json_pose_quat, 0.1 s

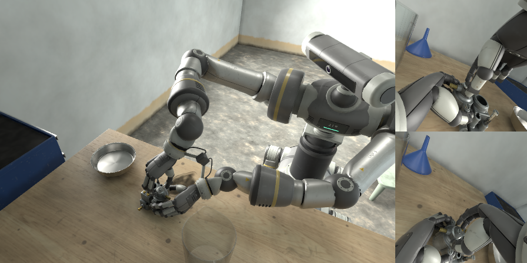R 714 -392 81, 3 -2 -100, 87 -50 3, 30, tips 13 18 104, 20 61 105, 5 61 105, -8 34 55, -18 33 50. L 712 -396 42, 10 -93 -34, -99 -10 -1, 55, tips 13 -12 103, 18 -79 105, 3 -80 104, -10 -69 101, -23 -72 92. Camera 1094 -89 669, -70 -35 -62, -46 89 2
{"right": {"position": [0.714, -0.392, 0.081], "rotation": [0.016, 0.865, 0.501, 0.006], "gripper": 0.030, "thumb": [0.013, 0.018, 0.104], "index": [0.020, 0.061, 0.105], "middle": [0.005, 0.061, 0.105], "ring": [-0.008, 0.034, 0.055], "little": [-0.018, 0.033, 0.050]}, "left": {"position": [0.712, -0.396, 0.042], "rotation": [0.383, 0.607, -0.549, 0.428], "gripper": 0.055, "thumb": [0.013, -0.012, 0.103], "index": [0.018, -0.079, 0.105], "middle": [0.003, -0.080, 0.104], "ring": [-0.010, -0.069, 0.101], "little": [-0.023, -0.072, 0.092]}}

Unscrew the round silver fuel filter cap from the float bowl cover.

{"right": {"position": [0.715, -0.393, 0.081], "rotation": [0.016, 0.961, 0.274, 0.006], "gripper": 0.027, "thumb": [0.013, 0.021, 0.104], "index": [0.020, 0.058, 0.105], "middle": [0.005, 0.058, 0.105], "little": [-0.017, 0.033, 0.049]}, "left": {"rotation": [0.384, 0.608, -0.548, 0.428], "gripper": 0.040, "thumb": [0.018, -0.054, 0.090], "index": [0.017, -0.048, 0.101], "middle": [0.004, -0.061, 0.102], "ring": [-0.010, -0.066, 0.101]}}
